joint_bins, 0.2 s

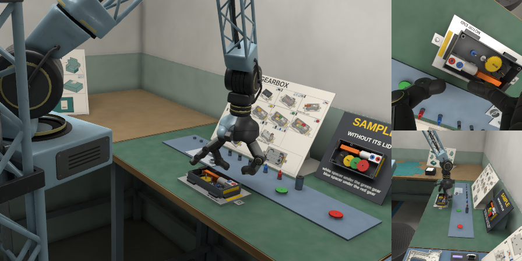R joints 40 40 22 119 -32 25 -92, 593 -198 64, 3 1 -100, -15 99 1, 37, tips 0 -31 158, 30 123 159, 0 29 161, -30 122 159. Torso joints 539. Camera -465 -759 579, 79 53 -32, 57 -82 5

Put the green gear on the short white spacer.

134 136 128 108 132 141 124 61 128 128 128 128 128 128 128 128 128 128 128 128 128
